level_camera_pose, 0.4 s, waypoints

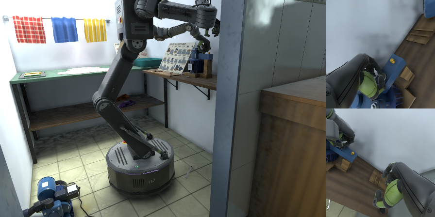R 311 -22 1328, 0 100 0, 87 0 50, 23, tips 17 21 106, 17 73 107, 6 44 74, -10 40 66, -21 39 60. L 311 82 1556, -1 100 1, -99 -1 -11, 0, tips 18 -35 106, 19 -53 108, 6 -44 69, -9 -41 61, -21 -40 55. Base. Camera 1027, -1 32 95, 100 3 0
R578494582500600500587500550023t500500500i500500500m500500500r500500500l500500500 L578520639499600501401499489000t500500500i500500500m500500500r500500500l500500500 B500500500

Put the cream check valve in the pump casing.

R578494582500600500587500550024i500501500 L578521639499600501401499490000t500498499i500502499l501500500
